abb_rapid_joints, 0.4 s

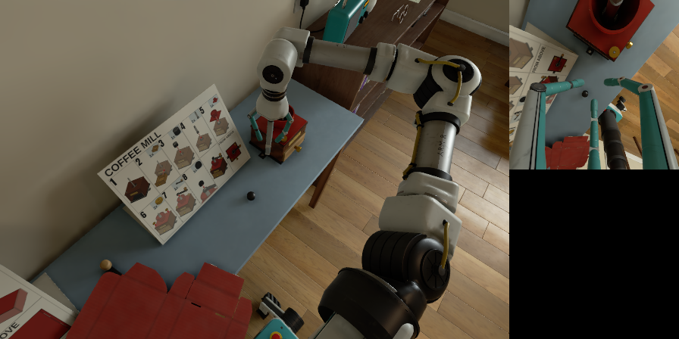R joints 125 69 -120 102 -80 88 19, 482 -353 182, 0 -1 -100, -98 -18 0, 46, tips 0 -29 199, 26 14 200, -25 15 199. Torso joints 322. Base. Camera 129 77 919, 36 -38 -85, -70 -72 3
MoveAbsJ [125.2,68.7,-120.0,101.5,-79.9,88.0,19.5], vmax, fine, tool0;
g_MoveTo 45.7;
Set_thumb [0.0,-29.3,199.1];
Set_index [25.5,14.4,199.7];
Set_middle [-25.2,14.6,199.4];
Set_torso [322.0];
Set_base [0.0,0.0,0.0];

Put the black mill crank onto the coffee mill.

MoveAbsJ [120.8,53.7,-119.0,109.2,-77.0,79.1,43.8], vmax, fine, tool0;
g_MoveTo 45.9;
Set_thumb [0.0,-29.2,199.2];
Set_index [25.8,14.7,199.8];
Set_middle [-25.8,14.5,199.3];
Set_torso [323.0];
Set_base [0.0,-0.1,0.0];
